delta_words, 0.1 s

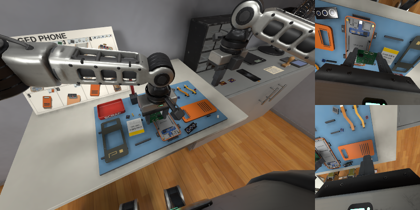R 223 264 360, 0 100 0, 91 0 40, 0. L -5 347 252, -4 100 8, -92 -1 -39, 55. Base. Head -15 47. Camera 404, 0 74 68, 100 0 0

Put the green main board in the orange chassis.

R right 0 tipaway 0 open 1 L right 11 down 7 away 41 tipnear 4 ccw 1 tipright 2 close 8 B500500500 E499500
